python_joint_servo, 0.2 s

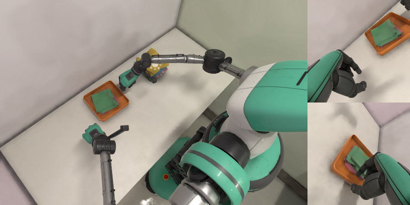R joints 74 14 -79 62 87 -49 -49, 591 53 102, 21 -2 -98, 11 99 0, 10, tips 15 29 125, 15 64 126, 6 43 74, -10 40 66, -22 39 60. L joints 33 92 -44 123 58 -42 41, 451 343 160, 3 -1 -100, -100 9 -3, 10, tips 15 -29 124, 15 -65 125, 7 -43 74, -10 -40 66, -22 -39 60. Torso joints 278. Base. Camera 158 403 992, 26 -39 -88, -72 -69 10
right.servo_j([1.288, 0.249, -1.387, 1.074, 1.525, -0.857, -0.855])
right.gripper.move(0.010)
right.move_thumb(0.015, 0.029, 0.125)
right.move_index(0.015, 0.064, 0.126)
right.move_middle(0.006, 0.043, 0.074)
right.move_ring(-0.010, 0.040, 0.066)
right.move_little(-0.022, 0.039, 0.060)
left.servo_j([0.570, 1.606, -0.766, 2.139, 1.010, -0.741, 0.715])
left.gripper.move(0.010)
left.move_thumb(0.015, -0.029, 0.124)
left.move_index(0.015, -0.065, 0.125)
left.move_middle(0.007, -0.043, 0.074)
left.move_ring(-0.010, -0.040, 0.066)
left.move_little(-0.022, -0.039, 0.060)
torso.move(0.278)
base.move(0.000, 0.000, 0.000)

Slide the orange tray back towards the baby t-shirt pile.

right.servo_j([1.273, 0.183, -1.375, 0.964, 1.540, -0.846, -0.931])
right.move_ring(-0.010, 0.040, 0.067)
right.move_little(-0.021, 0.039, 0.060)
left.servo_j([0.570, 1.606, -0.766, 2.139, 1.011, -0.740, 0.714])
left.move_index(0.015, -0.065, 0.126)
left.move_little(-0.021, -0.039, 0.060)
